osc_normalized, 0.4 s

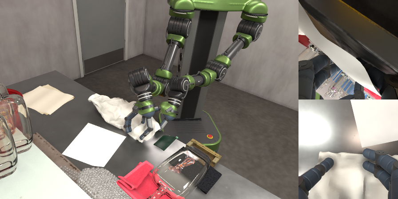R 663 -506 780, 30 -32 -90, -60 -80 8, 48, tips 0 -33 146, 12 32 146, -12 32 147. L 615 -453 783, 27 -84 -46, 61 52 -59, 18, tips 0 17 145, 12 -18 147, -12 -18 147. Camera 1350 -570 1403, -83 13 -55, 11 99 7

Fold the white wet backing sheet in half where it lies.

[-0.074, 0.059, 0.008, 0.000, 0.000, 0.000, 0.23, 0.000, 0.000, 0.000, 0.000, 0.000, 0.000, 0.000, 0.000, 0.000, -0.079, 0.058, 0.012, 0.000, 0.000, 0.000, 0.59, 0.000, 0.011, 0.003, 0.000, 0.000, 0.000, 0.000, 0.000, 0.000]
